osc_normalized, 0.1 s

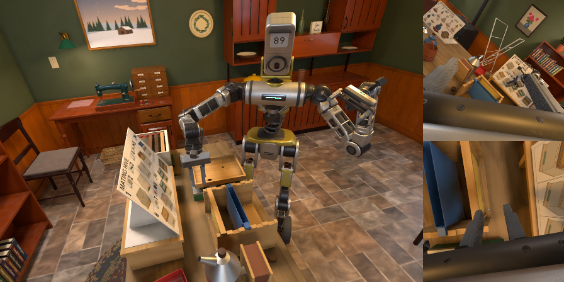R 597 -250 223, 34 18 -92, 56 -83 5, 33. L 395 254 488, 83 -56 -7, -49 -78 39, 110. Base. Camera 1245 25 826, -82 -26 -51, -28 96 -5

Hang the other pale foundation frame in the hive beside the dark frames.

[0.066, 0.116, -0.067, 0.032, 0.003, -0.038, 0.41, 0.000, 0.000, 0.000, 0.000, 0.000, 0.000, -1.00, 0.000, 0.000, 0.000]
